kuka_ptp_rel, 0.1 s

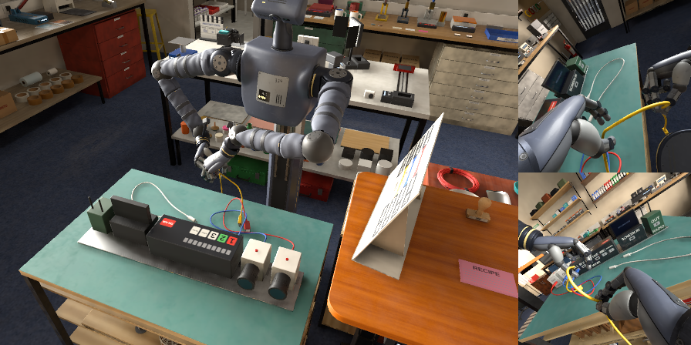R joints 12 76 -94 121 77 47 35, 261 -174 88, 20 92 -34, 98 -21 0, 0, tips 16 39 125, 25 49 125, 8 53 126, -10 43 56, -22 42 51. L joints 81 12 -107 113 -131 55 -115, 357 -105 129, -15 3 -99, -61 78 12, 29, tips 16 -25 125, 24 -69 126, 6 -69 125, -10 -41 66, -22 -39 59. Torso joints 790. Base. Camera 1264 497 979, -72 -34 -60, -45 89 4

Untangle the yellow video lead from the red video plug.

L: PTP_REL {A1 1.47, A2 0.45, A3 0.97, A4 0.98, A5 1.87, A6 0.58, A7 -0.31}
L: GRIP(28.7)
